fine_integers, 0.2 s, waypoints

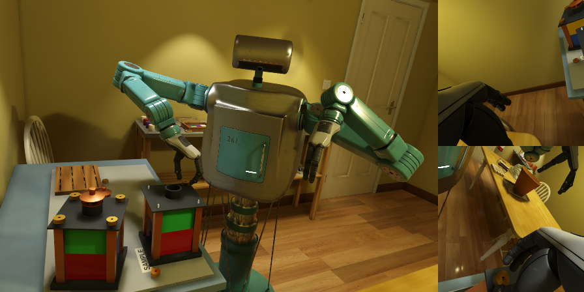R 426 -74 991, 0 0 -100, -5 100 0, 32, tips 15 23 124, 23 70 125, 7 70 125. L 379 285 1100, 0 0 -100, -100 0 0, 96, tips 15 12 123, 21 -106 124, 4 -106 125. Base. Camera 1226 361 1384, -88 -37 -29, -42 90 11
42641,-7394,99140,714,-31395,14,3159,1511,2345,12448,2336,7001,12513,685,7007,12540,37894,28537,109986,22202,-22209,-12,9600,1515,1198,12310,2121,-10567,12424,411,-10621,12529,0,0,0

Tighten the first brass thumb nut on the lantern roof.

42642,-7393,98540,716,-31397,11,3184,1525,2316,12451,2334,7009,12511,682,7016,12536,37912,28533,109974,22202,-22211,-11,9600,1515,1198,12309,2121,-10567,12424,411,-10621,12529,1,-1,3
